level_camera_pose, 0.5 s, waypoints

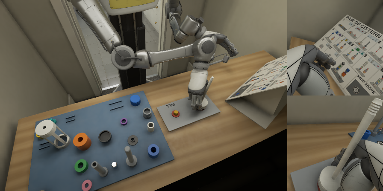R 239 558 392, 25 96 -14, -51 1 -86, 63, tips 12 11 134, 26 90 136, 7 90 135, -11 45 68. L 376 467 603, 23 46 -86, -97 0 -26, 104, tips 9 10 133, 25 -112 135, 6 -113 135, -11 -113 131. Base. Camera 600, -3 79 61, 100 3 0
R560640348525596486449501414063t500500500i500500500m500500500r500500500 L594617401523546414403500474104t500500500i500500500m500500500r500500500 B500500500

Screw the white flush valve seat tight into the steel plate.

R560640348532594510529500404062m501500500r500499504 B500501500
